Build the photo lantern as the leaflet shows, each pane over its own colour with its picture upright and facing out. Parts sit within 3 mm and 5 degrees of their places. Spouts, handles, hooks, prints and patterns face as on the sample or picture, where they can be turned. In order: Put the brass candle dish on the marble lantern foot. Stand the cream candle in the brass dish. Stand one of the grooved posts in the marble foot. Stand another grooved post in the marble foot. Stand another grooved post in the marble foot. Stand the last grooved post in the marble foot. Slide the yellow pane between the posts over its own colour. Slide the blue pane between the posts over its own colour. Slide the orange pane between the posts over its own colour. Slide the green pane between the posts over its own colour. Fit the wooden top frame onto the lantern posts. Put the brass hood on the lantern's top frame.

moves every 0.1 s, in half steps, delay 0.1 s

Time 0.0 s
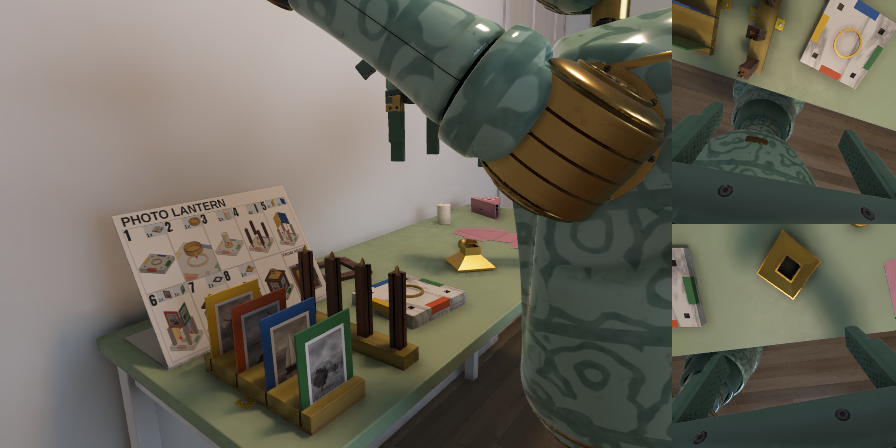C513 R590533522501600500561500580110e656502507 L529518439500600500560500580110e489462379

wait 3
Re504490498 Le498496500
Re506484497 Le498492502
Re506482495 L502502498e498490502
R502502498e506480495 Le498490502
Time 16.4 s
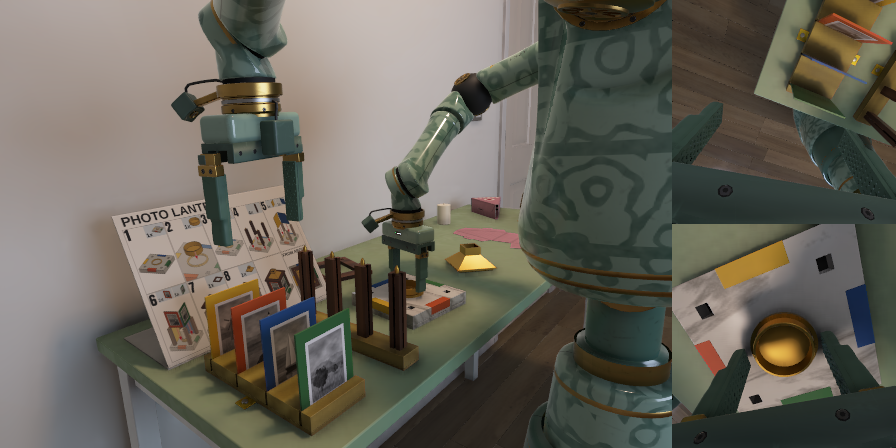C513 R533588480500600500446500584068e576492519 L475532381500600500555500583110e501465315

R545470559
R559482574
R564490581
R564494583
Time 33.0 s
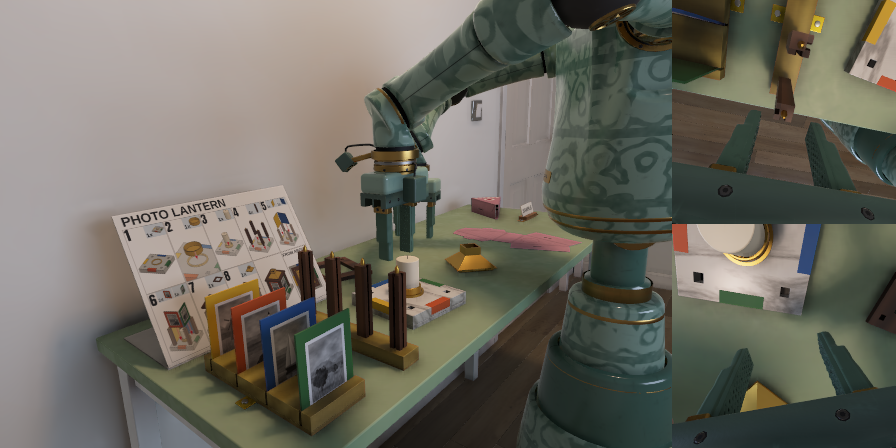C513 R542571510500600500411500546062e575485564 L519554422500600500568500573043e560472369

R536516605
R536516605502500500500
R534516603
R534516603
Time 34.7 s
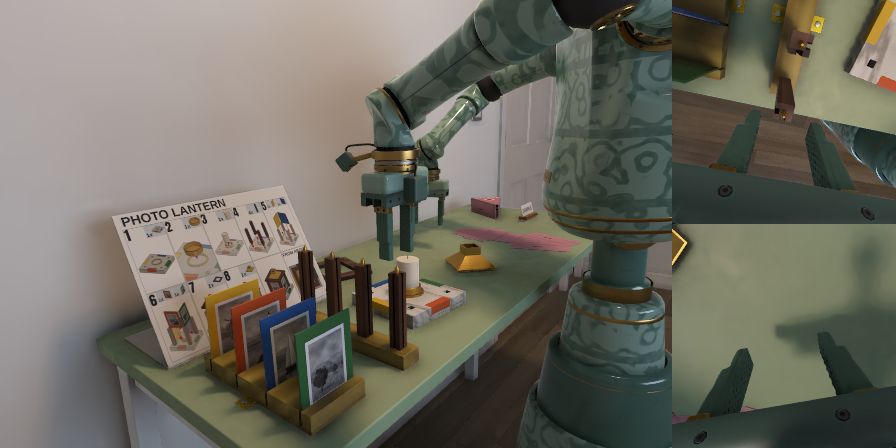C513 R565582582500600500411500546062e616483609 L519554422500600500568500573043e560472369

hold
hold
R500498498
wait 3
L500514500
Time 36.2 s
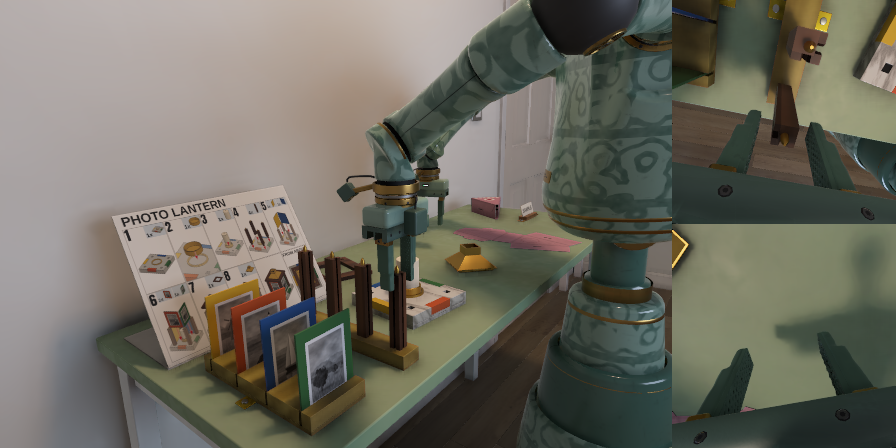C513 R564581581500600500411500546062e616483609 L519566422500600500568500573043e558477371

hold
L502498500500500500460
L502498500500500500460
L500500500500500500460
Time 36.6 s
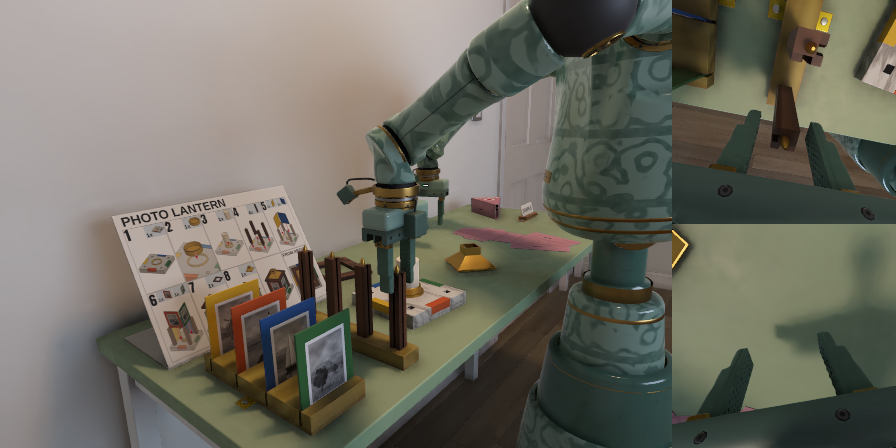C513 R564581582500600500411500546062e616483609 L519567422500600500568500573042e558478372

L500500500500500500490
L502500500500500500490
L502500500500500500490
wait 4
L500478500e500486498
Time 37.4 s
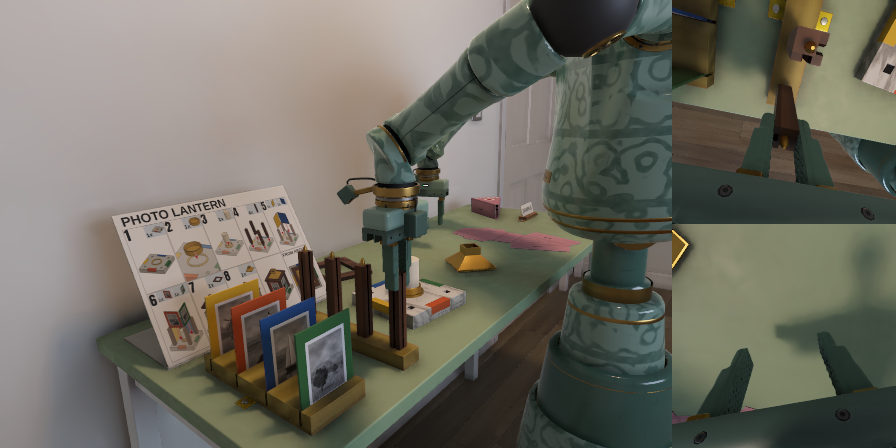C513 R564581582500600500411500546062e616483609 L519567422500600500568500573019e558478372

L502456504e501474494
L507446529500502500500
L515448561
R500500500 L517452581498504500500
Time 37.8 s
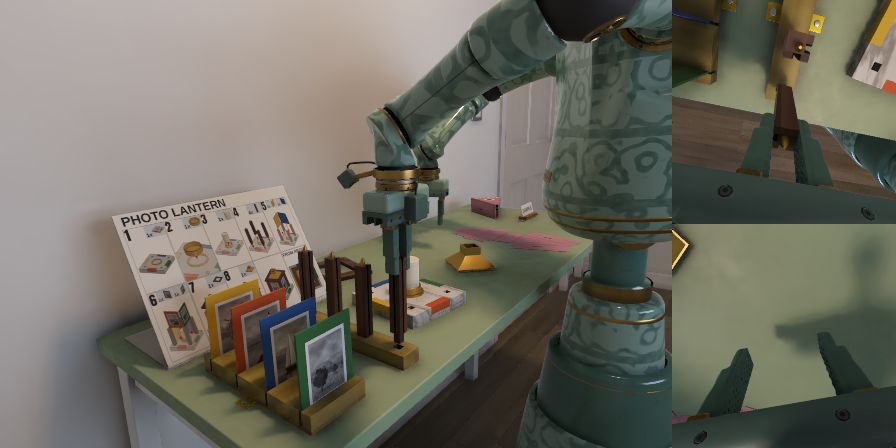C513 R564581581500600500411500546062e616483609 L520560425500600501569500573019e558474371

L518458589500506500500
L521462592
L521464592500504500500
L521466592500506500500
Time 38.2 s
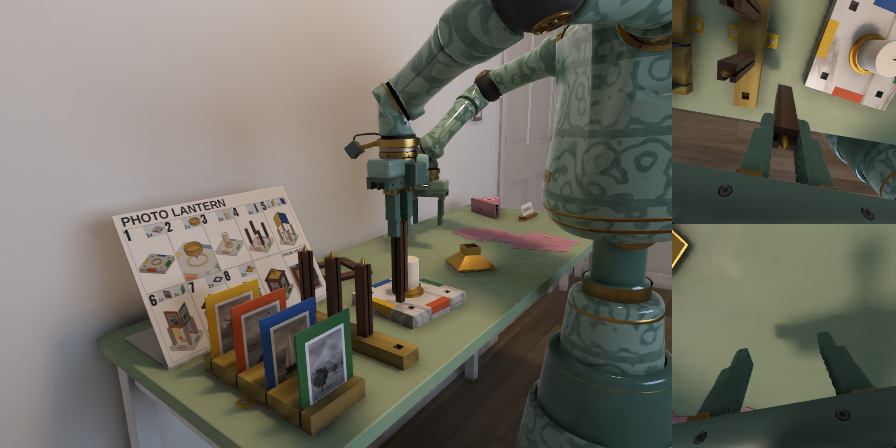C513 R564581581500600500411500546062e616483609 L523550444500600500571500571019e550470381

L521468594
L523472594502504498500
L521476596
L521480596500504500500
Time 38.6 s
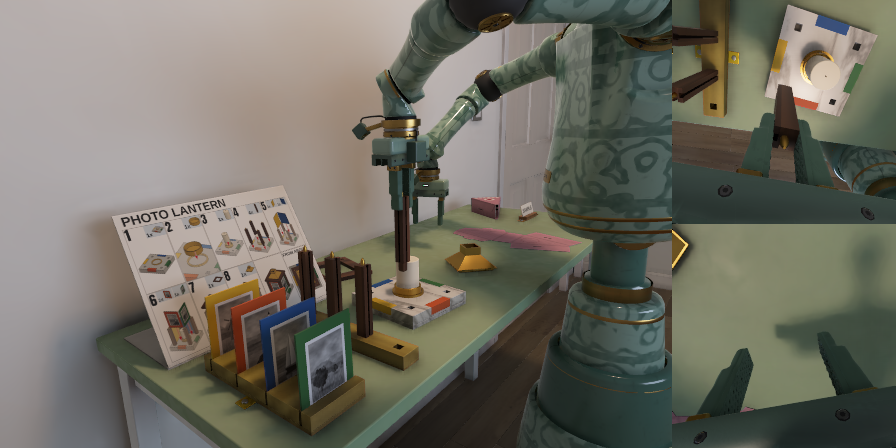C513 R564581581500600500411500546062e616483609 L527543465500600500573500568019e543466398

L523482596500506500500
L523482596
L521490592502504502500
L517522575502504502500
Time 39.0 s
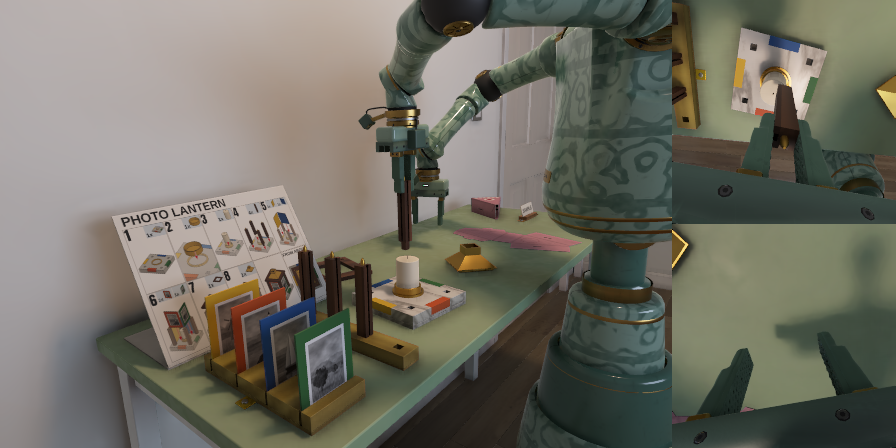C513 R564581581500600500411500546062e616483609 L532539486500600499575500566019e540464418

L512558553
L507580525
L501582506
L500566498
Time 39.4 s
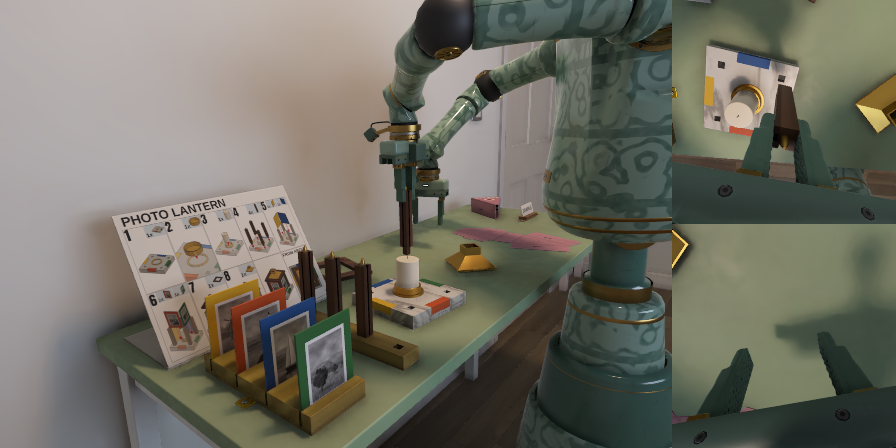C513 R564582582500600500411500546062e616483609 L534550499500600500576500565019e540472431

L500544496e503524508
L502522498
hold
hold
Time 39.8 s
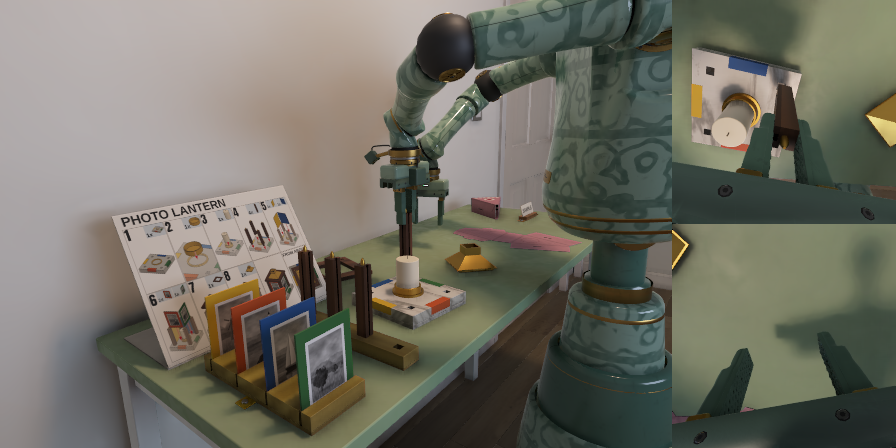C513 R564581581500600500411500546062e616483609 L534560499500600500576500565019e541478432

hold
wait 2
L496500496
L493500493500502500500
L497504494
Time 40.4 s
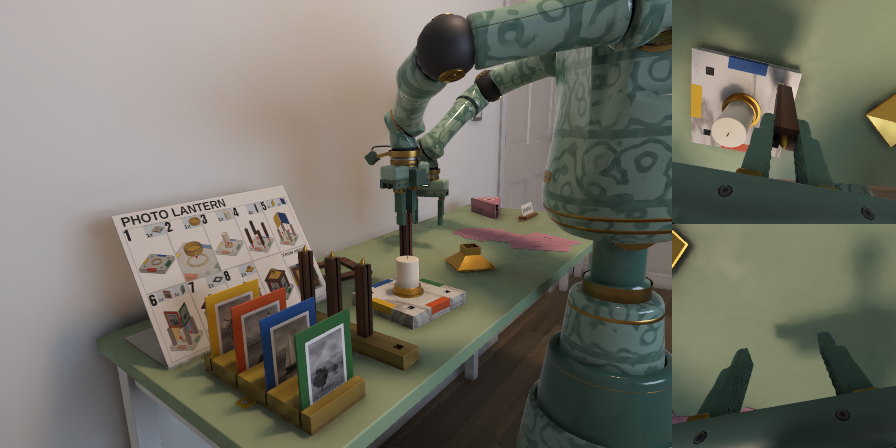C513 R564581581500600500411500546062e616483609 L533560499500600500576500565019e541478432

L500508498
L500510500
L500508500
L500508500
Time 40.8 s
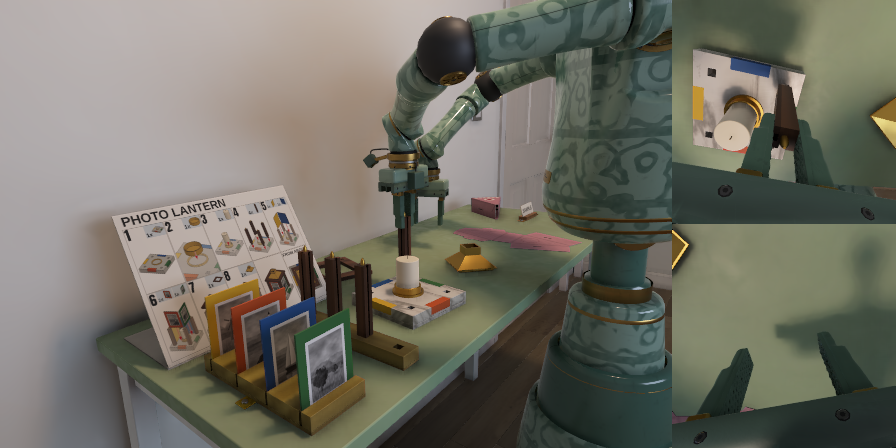C513 R564581581500600500411500546062e616483609 L533562498500600500577500564019e541479432

L500510498
L502514498
L502516498
L500518498
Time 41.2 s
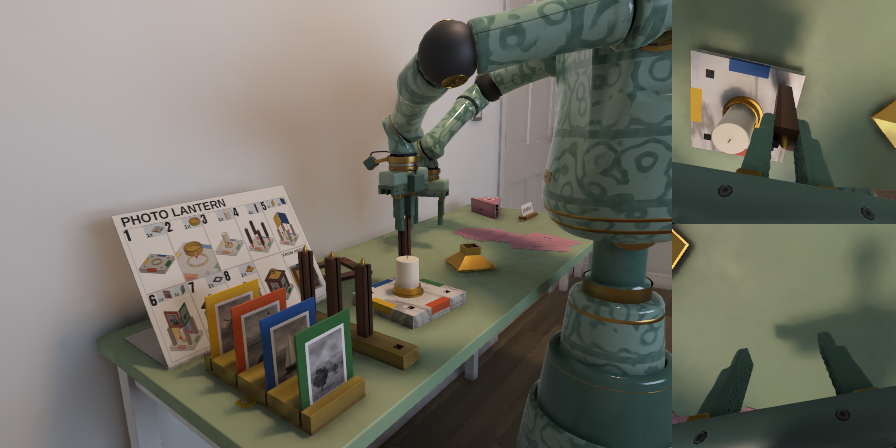C513 R564581581500600500411500546062e616483609 L533563498500600500577500564019e541480432

L500520498
L500520498
L502520498
L502520498
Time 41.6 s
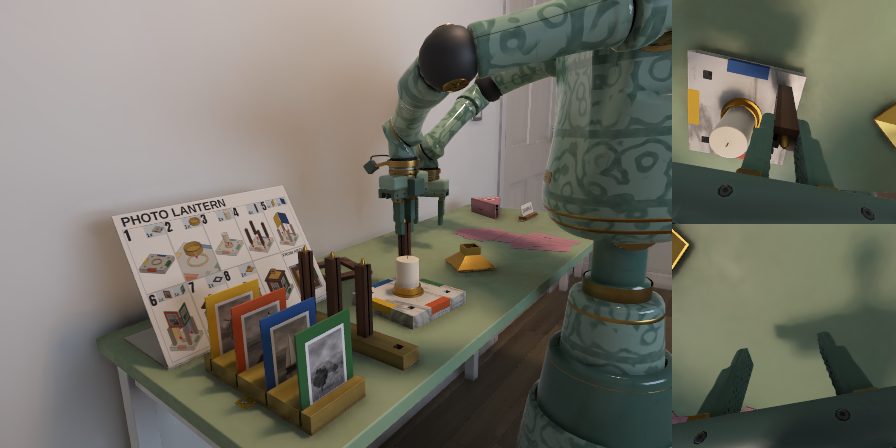C513 R565581581500600500411500546062e616483609 L533566498500600500577500564019e542482432

L500520498
L500522498
L500526498
L500530498
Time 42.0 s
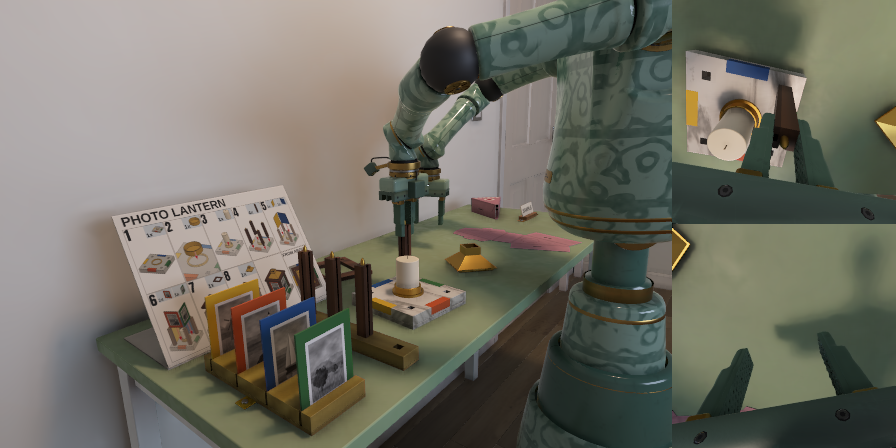C513 R565581581500600500411500546062e616483609 L533567498499600500577500564019e542483433

L500532498
L500500498
hold
hold
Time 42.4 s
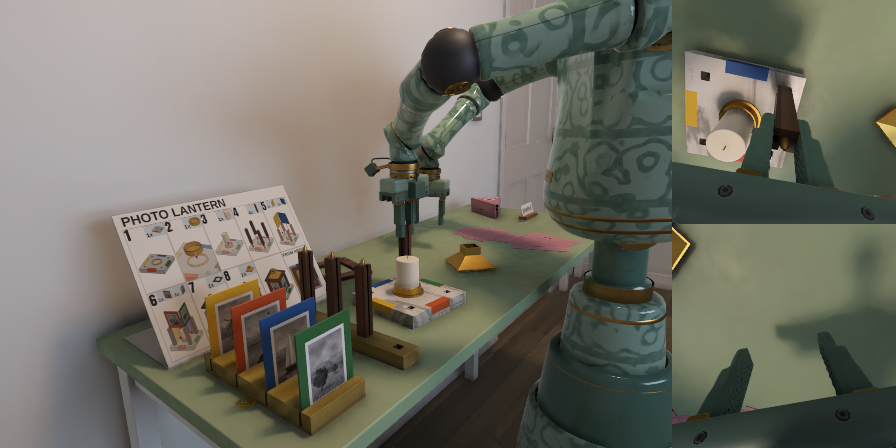C513 R565582581500600500411500546062e616484609 L533567498499600500577501564019e542483432

hold
hold
hold
L502500496
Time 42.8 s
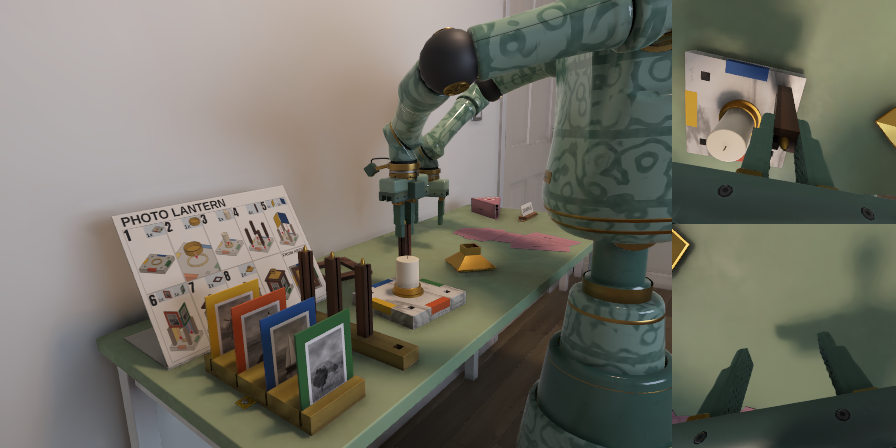C513 R564581581500600500411500546062e616483609 L533567498499600500577500564019e542483433

hold
hold
L504500498498500498519
hold
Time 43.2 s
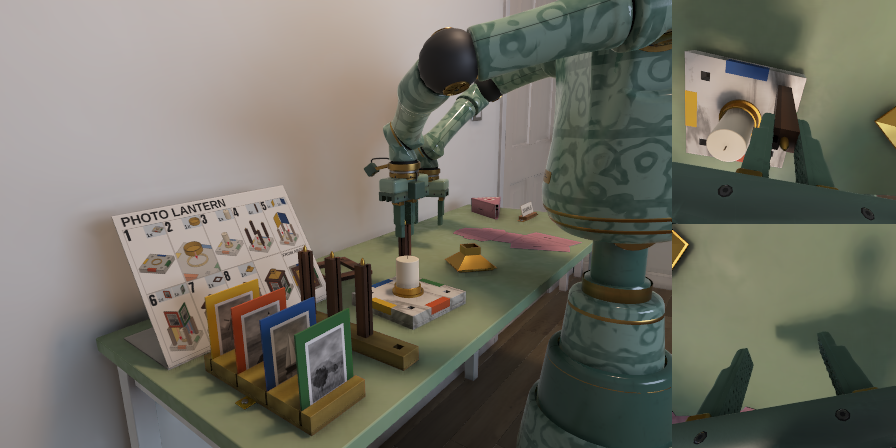C513 R564581581500600500411500546062e616483609 L533567498499600501577500564019e542483432

hold
L500500500
L500496500
L500478500
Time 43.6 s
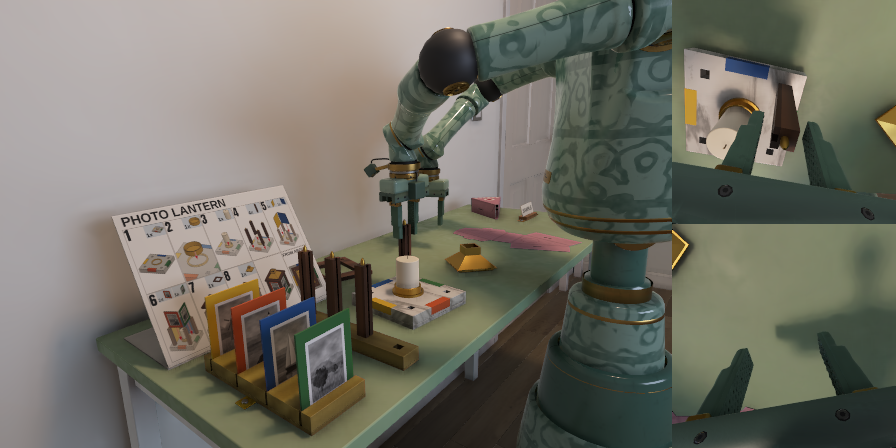C513 R564581581500600500411500546062e616483609 L533567498500600500577500564038e542483432

L498456498500500500504
L495436494500498500500
L492426485
L481448454500496500500
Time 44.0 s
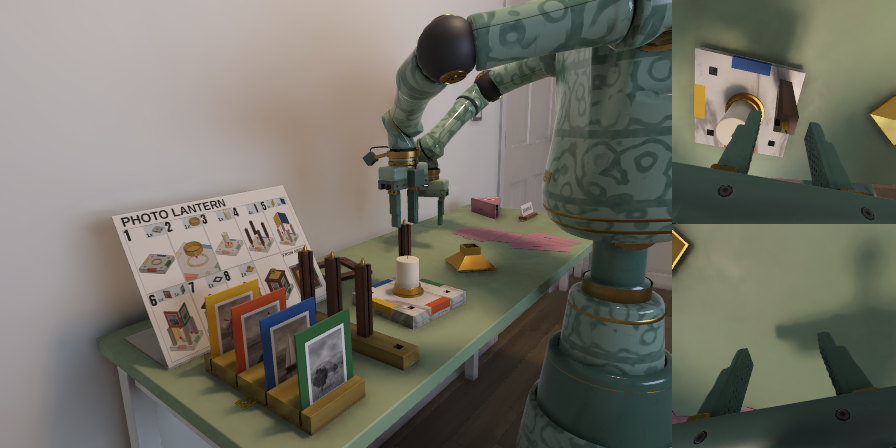C513 R564581581500600500411500546062e616483609 L533558497500600500577500564042e541477430

L467478423500494500500
L460496410
L459502408500496500503
L461506410498496500500
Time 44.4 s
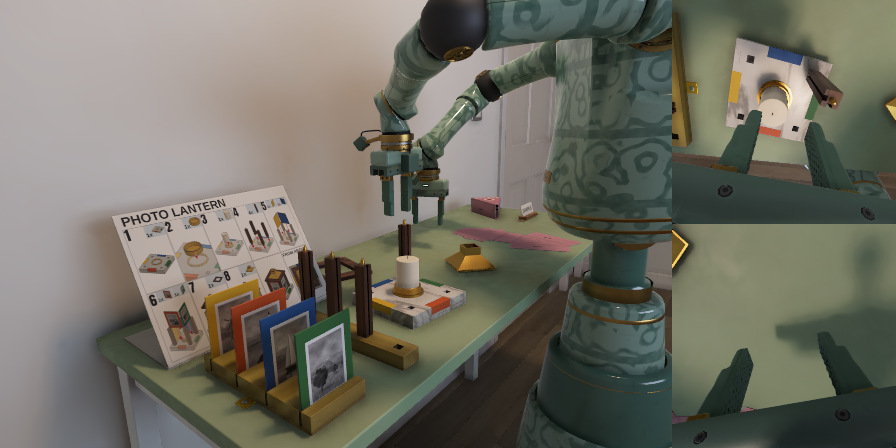C513 R564581581500600500411500546062e616483609 L527551483500600501574500567042e540472416

L461506410498496500500
L461506410500496500500
L461506410500496500500
L460506410498496500500
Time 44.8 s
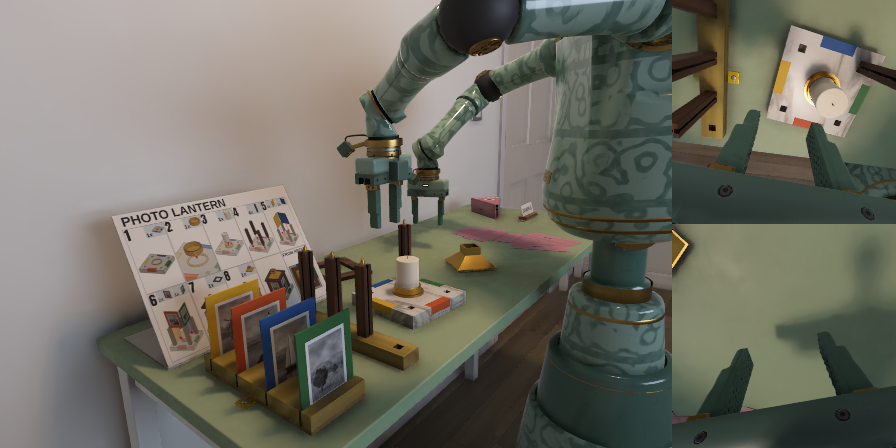C513 R564581581500600500411500546062e616483609 L518552463500600501572500569045e543473399

L460504410498496500500
L462504416
L467504423500496500500
L475504442e513496474
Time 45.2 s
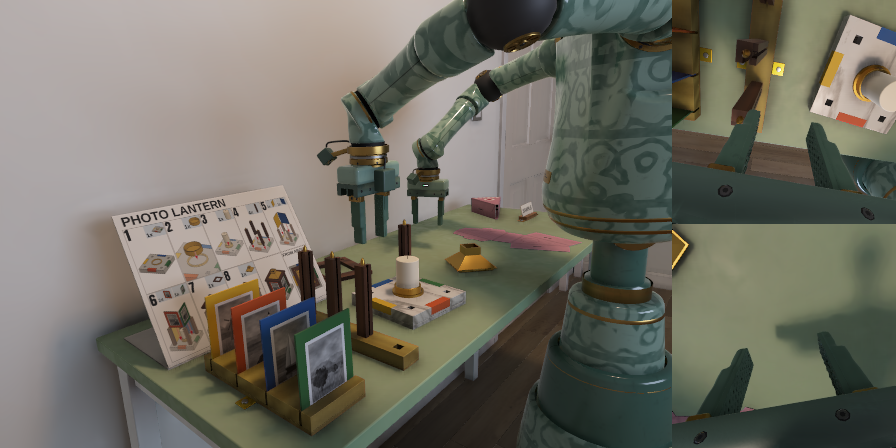C513 R564581581500600500411500546062e616483609 L510554443500600500571500571045e548474387

L486502463
L492500483
L497500494
hold
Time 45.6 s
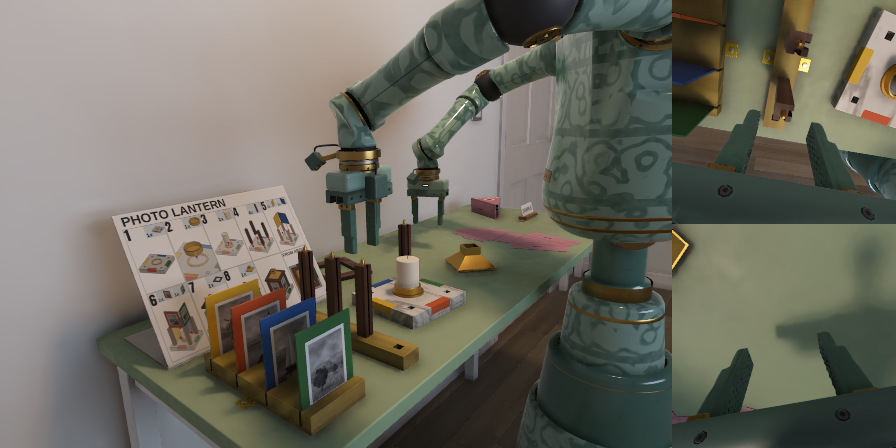C513 R564581581500600500411500546062e616483609 L506554434500600501570499572045e550473382

hold
L502516500500498500500
L500534502500496500500
L500546502
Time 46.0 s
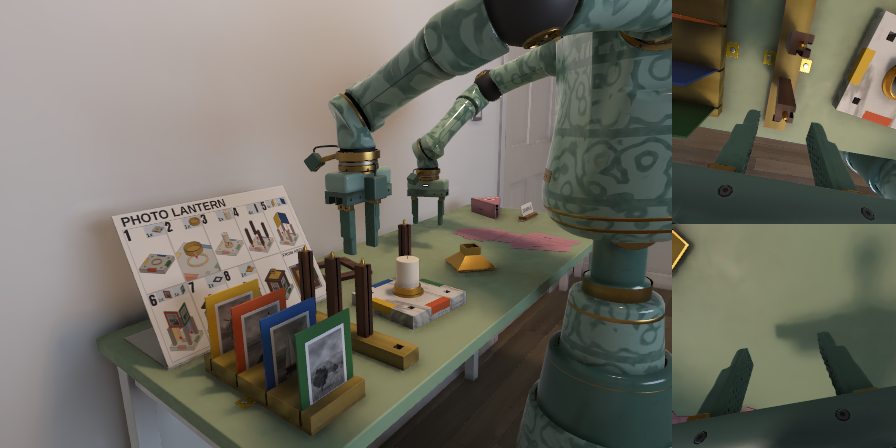C513 R564581581500600500411500546062e616483609 L506556434500600500569499572045e550474383

L500548500
L500536500
L502522500
L502514500
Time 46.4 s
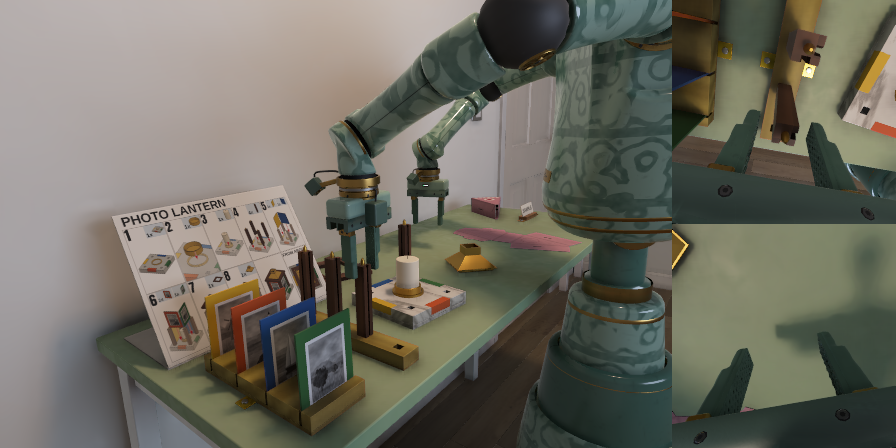C513 R564581581500600500411500546062e616483609 L506565434501600500568499573045e549479385

L500510500
hold
hold
L502500500500500500460
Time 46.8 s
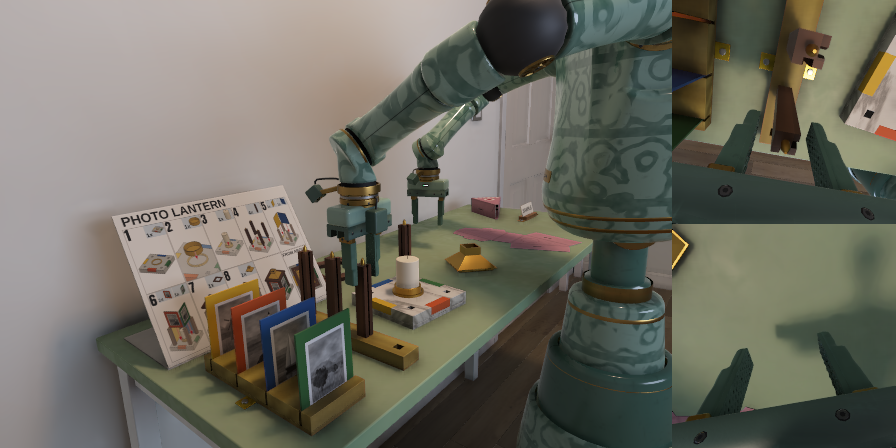C513 R564581581500600500411500546062e616483609 L506568434500600500568500573045e549480386

L502500500500500500460
L500500500500500500463
hold
hold
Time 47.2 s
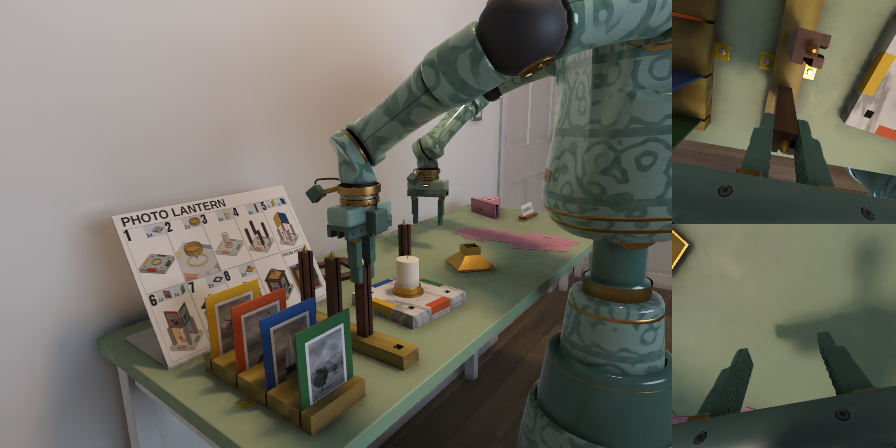C513 R564581581500600500411500546062e616483609 L506568434500600500568500573019e549480386

hold
L502476500
L503454506
L507456540500502500500
L511470575498506500500
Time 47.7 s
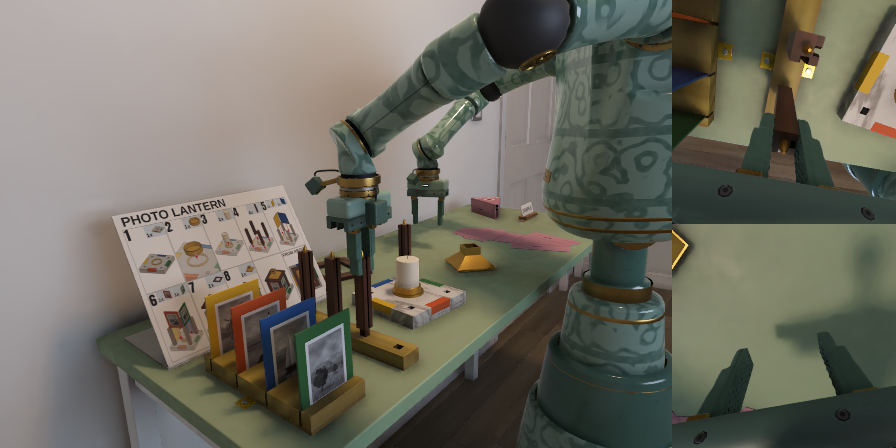C513 R564581581500600500411500546062e616483609 L506563434500600500568500573019e549478385

L511482597498508500500
L514488603500508500500e472494574
L514490603502508500500
L514492601502508500500
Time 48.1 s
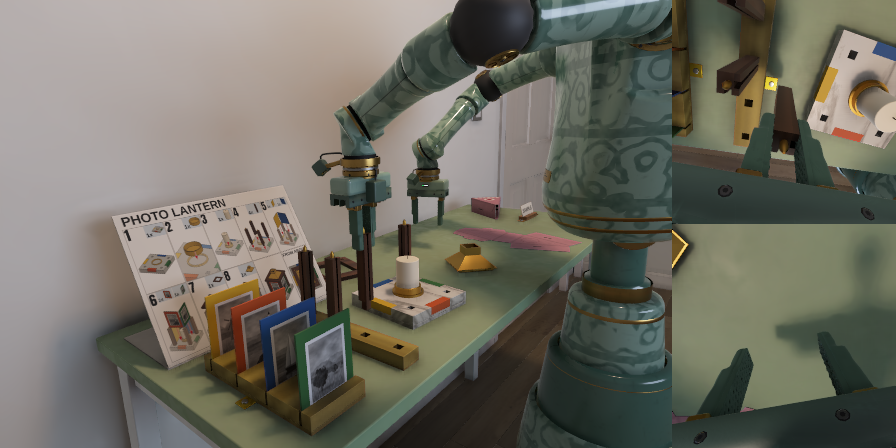C513 R564582582500600500411500546062e616483609 L508559454500600499572500569019e544476398

L515494599500508500500
L512496589500506502500
L509506561
L505516530502502500500
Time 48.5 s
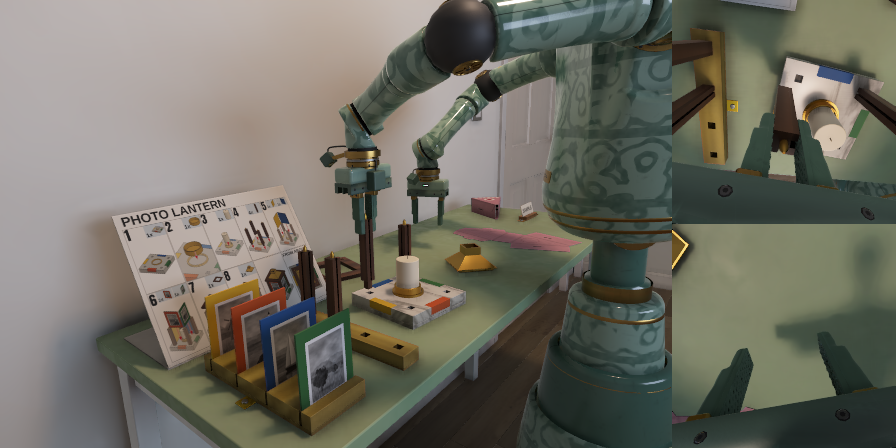C513 R564581581500600500411500546062e616483609 L510557475500600499576500565019e540477415

L503512510
L500504500
hold
hold
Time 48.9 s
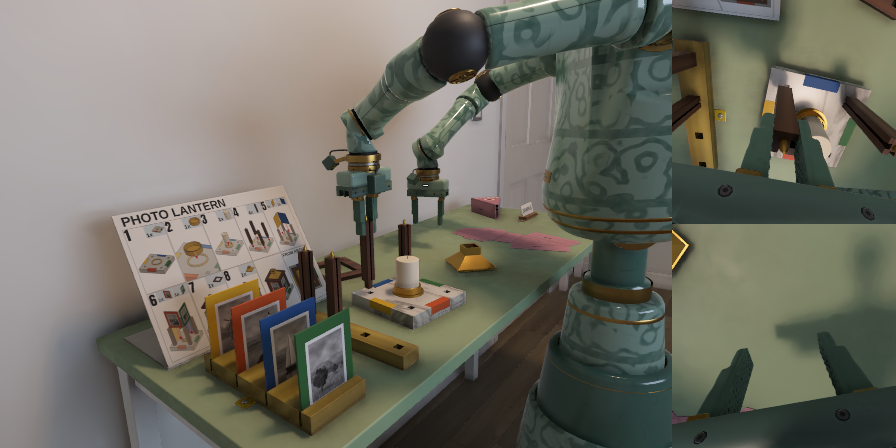C513 R564581581500600500411500546062e616483609 L511560480500600500576500564019e540479419

hold
hold
L502498498
hold
hold
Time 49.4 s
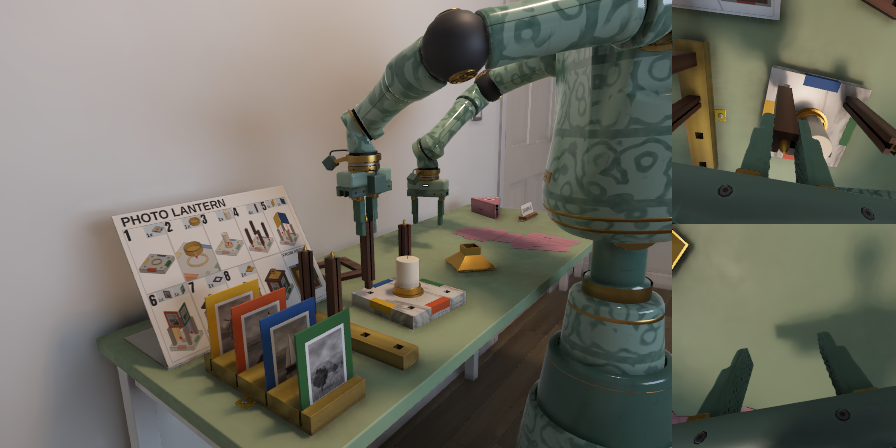C513 R564581581500600500411500546062e616483609 L511560479500600500576500564019e540479419

hold
L502500500
L502504502
L504508502
L502510500
L502510500
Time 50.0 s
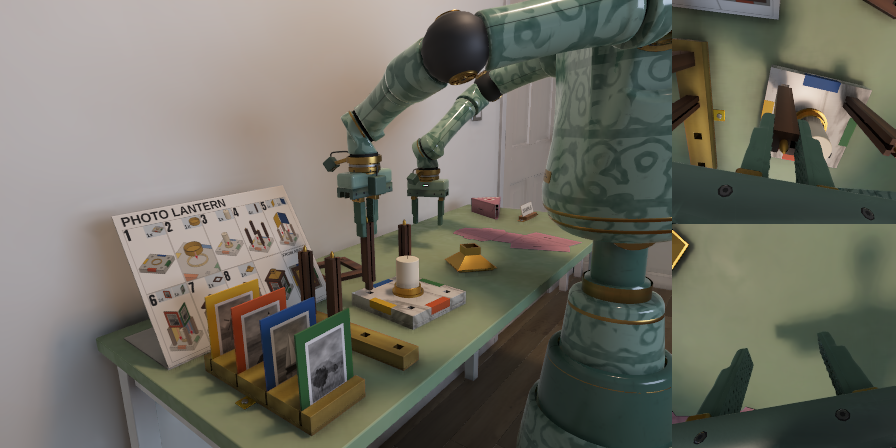C513 R564581581500600500411500546062e616483609 L511561480500600500576500564019e541480419

L500508500
L500508500
L502510500
L500510500
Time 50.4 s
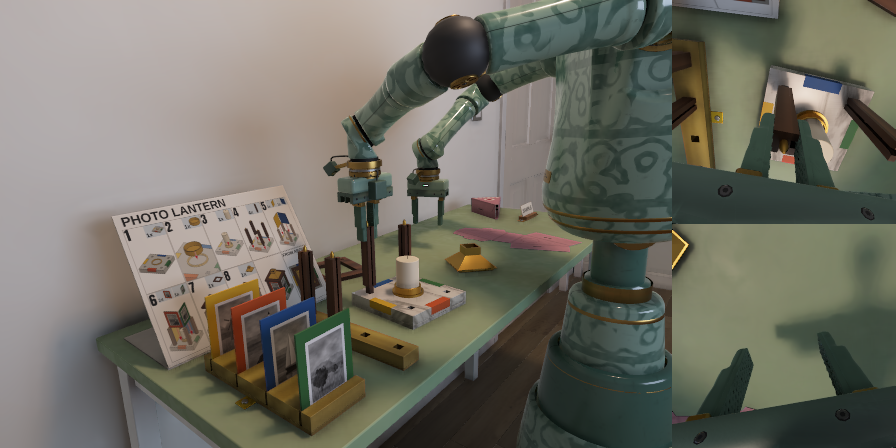C513 R564581581500600500411500546062e616483609 L511563480500600500577499564019e541481419

L500514500
L502516498
L502518498
L500520498
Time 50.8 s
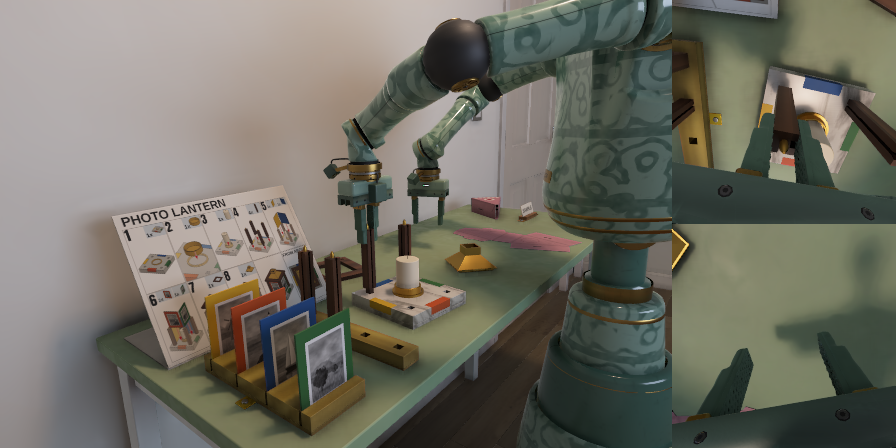C513 R565581581500600500411500546062e616483609 L511564480500600500576500564019e541482420

L500520498
L500522498
L502522498
L502522498
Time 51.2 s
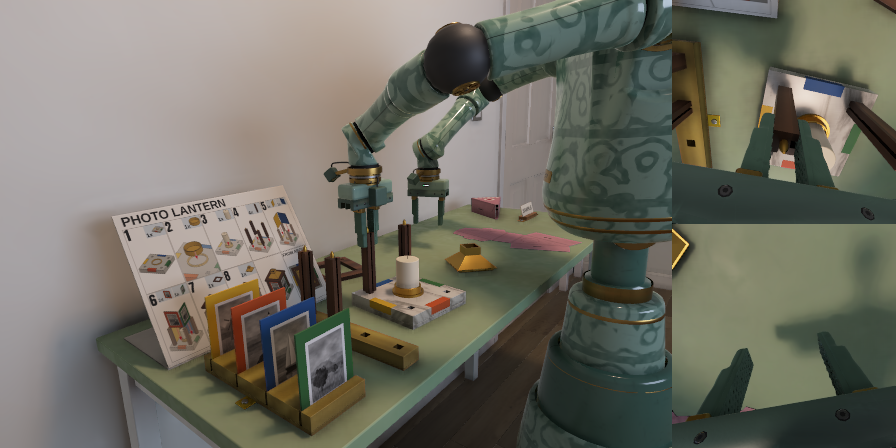C513 R565581581500600500411500546062e616483609 L511566480500600500576500564019e541484421

L502522498
L500526498
L500530498
L502530496
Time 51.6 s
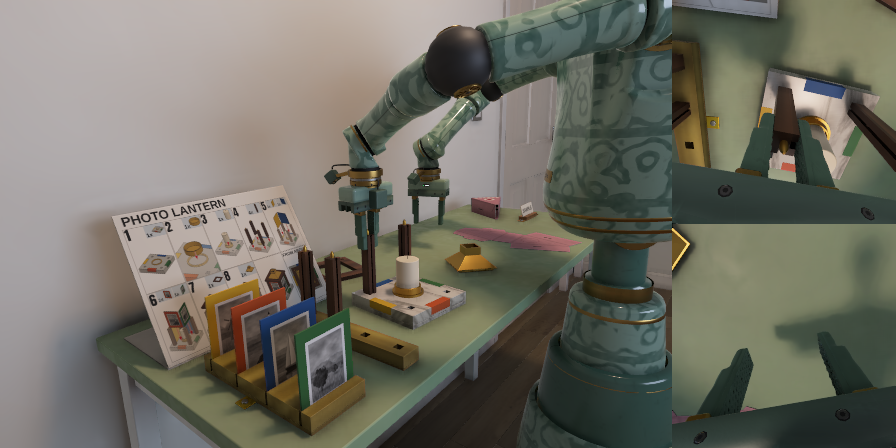C513 R565581581500600500411500546062e616483609 L511568480500600500576500564020e541485421

L502530496
L502528496
hold
hold
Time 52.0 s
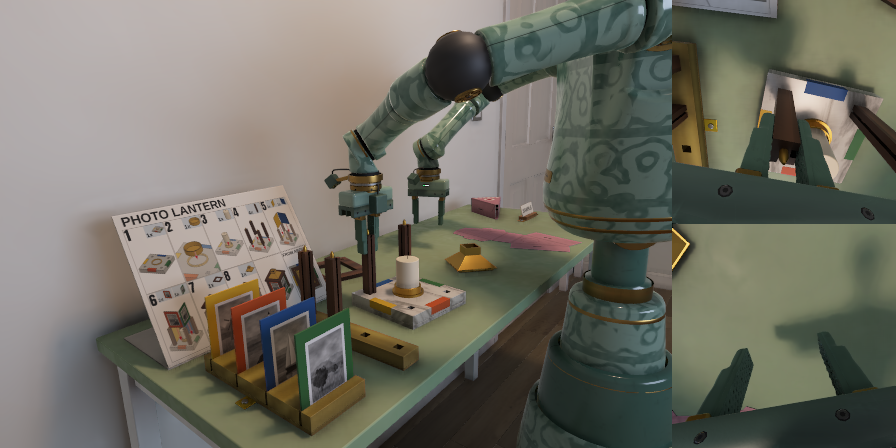C513 R565581581500600500411500546062e616483609 L511570480500600500577500564020e542486421

hold
L502512496
L502504496
hold
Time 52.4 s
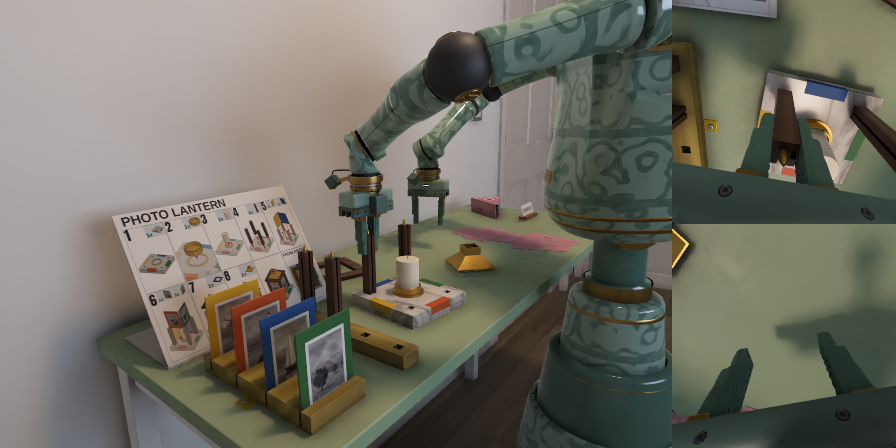C513 R565581581500600500411500546062e616483609 L511570480500600500577500564019e542486421

L504504496500500500519
hold
hold
hold
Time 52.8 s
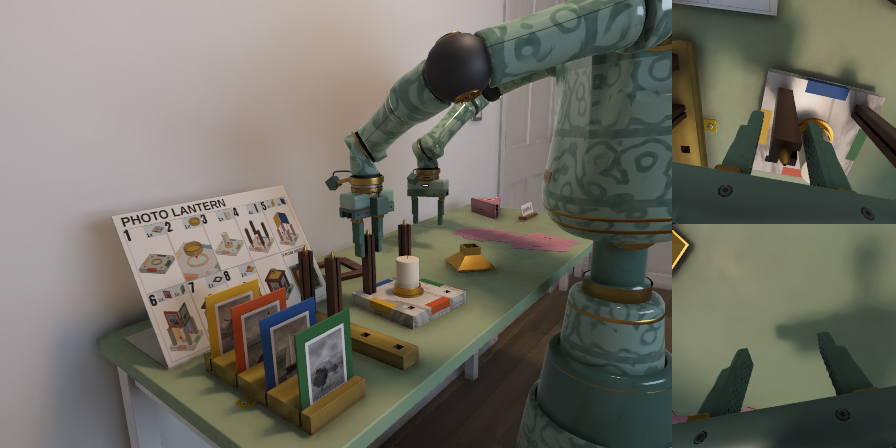C513 R564581581500600500411500546062e616483609 L512571479500600500577500564038e542486421

L500494500
L500474500
L498452496500500500506e491464493
L490436483498498500500
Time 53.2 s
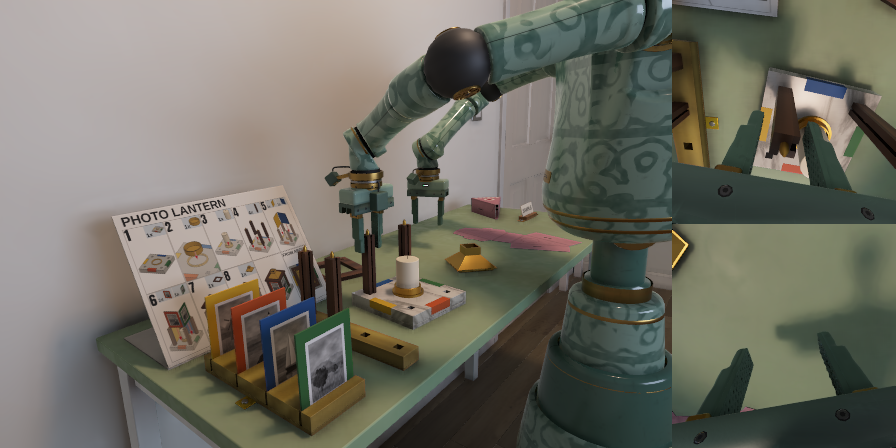C513 R564581581500600500411500546062e616483609 L511567480500600500577500564039e541485420

L482430466498494498500
L467444439500492498500
L454464419500490500500
L450478411500490500500
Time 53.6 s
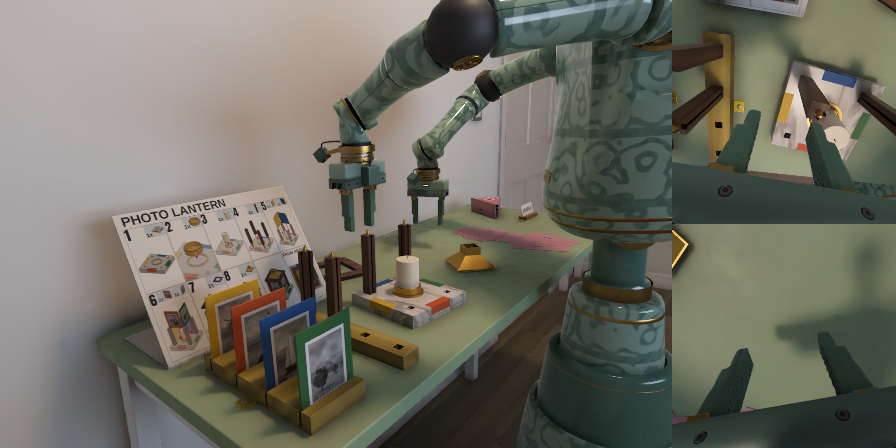C513 R564581581500600500411500546062e616483609 L506554469500600500573500568044e540476412

L449482409500492500500
L452486413500494500500
L459492422500494500500
L474510451
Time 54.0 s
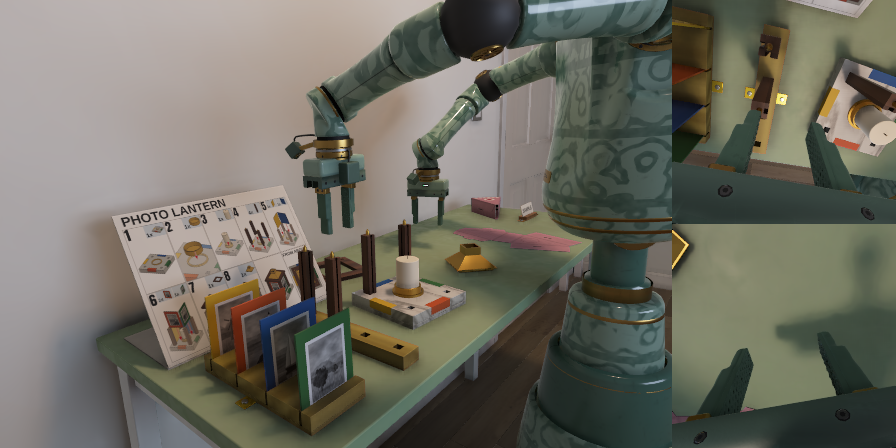C513 R564581581500600500411500546062e616483609 L495550450500600500569500572044e543474400

L490526481498498500500
L498520498
hold
L502500500
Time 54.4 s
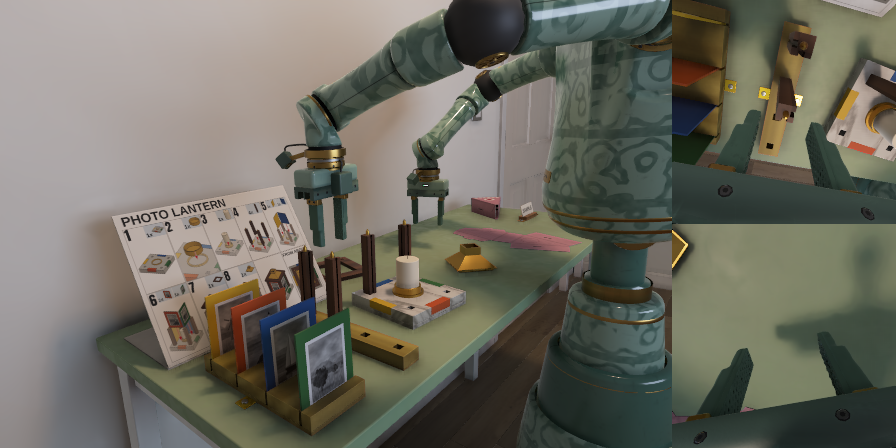C513 R564581582500600500411500546062e616483609 L493554445500600500568500573044e543476399

hold
L502502500
L502516500
L502532500
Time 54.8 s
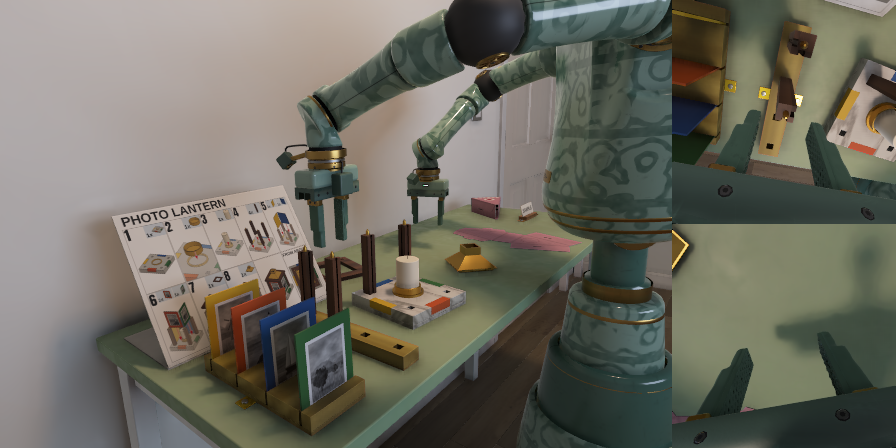C513 R564581581500600500411500546062e616483609 L493555445500600500568500573044e543476399

L500544500
L500550500
L502538502
L502524500e501506506
